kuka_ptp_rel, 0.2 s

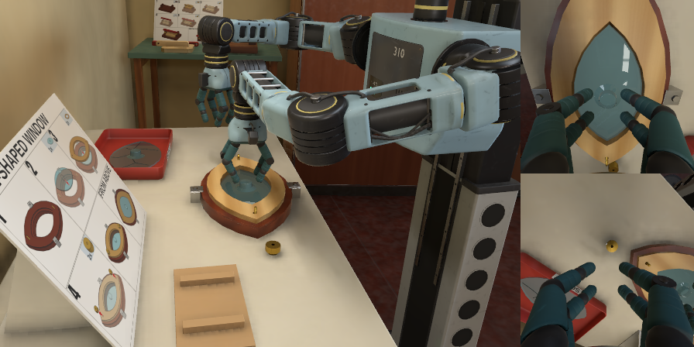R joints 73 77 -69 116 89 -96 -84, 413 -335 124, 0 0 -100, -53 85 0, 31, tips 19 -23 131, 19 24 131, -19 23 131, -19 -24 131. L joints 75 -3 -84 85 -106 95 82, 383 -110 62, 0 0 -100, 100 -8 0, 36, tips 19 25 131, 19 -27 131, -19 -27 131, -19 27 131. Torso joints 665. Base. Camera 601 845 493, -23 -89 -40, -97 24 3

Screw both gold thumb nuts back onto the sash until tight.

R: PTP_REL {A1 -1.01, A2 1.11, A3 -0.48, A4 1.23, A5 -0.49, A6 1.37, A7 0.17}
L: PTP_REL {A1 1.60, A2 2.78, A3 2.17, A4 3.88, A5 1.94, A6 2.43, A7 1.79}
L: GRIP(28.2)
L: SET_thumb({thumb_x 0.0, thumb_y -3.9, thumb_z -0.9})
L: SET_index({index_x 0.0, index_y 6.9, index_z -1.4})
L: SET_middle({middle_x 0.0, middle_y 7.3, middle_z -1.4})
L: SET_ring({ring_x 0.0, ring_y -5.4, ring_z -1.4})
